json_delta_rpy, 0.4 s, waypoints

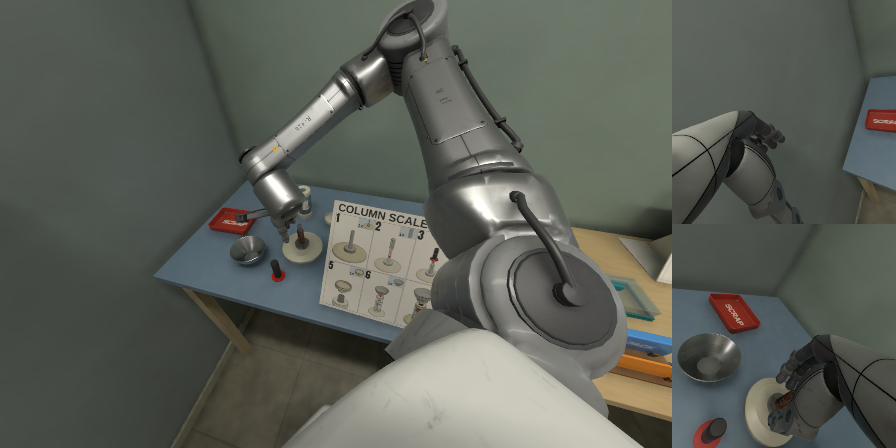R 560 -223 143, 0 0 -100, 90 -43 0, 38, tips 14 24 134, 25 77 136, 6 78 135, -11 43 71. L 642 207 473, 0 0 -100, -100 0 0, 104, tips 9 10 133, 25 -112 135, 6 -113 135, -11 -113 131. Base. Head -39 44. Camera 119 -52 612, 55 -46 -70, -64 -77 0

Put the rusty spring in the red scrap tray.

{"right": {"position": {"x": 22.3, "y": -61.0, "z": 2.9}, "rotation": {"roll": -0.5, "pitch": 0.1, "yaw": -12.1}, "thumb": {"thumb_x": 0.1, "thumb_y": -0.6, "thumb_z": -0.1}, "index": {"index_x": 0.0, "index_y": 0.1, "index_z": 0.0}, "ring": {"ring_x": 0.0, "ring_y": 0.0, "ring_z": 0.1}}, "left": {"position": {"x": 0.3, "y": -0.7, "z": -0.1}}, "base": {"forward": 0.1, "left": 0.0, "turn_left": 0.0}}
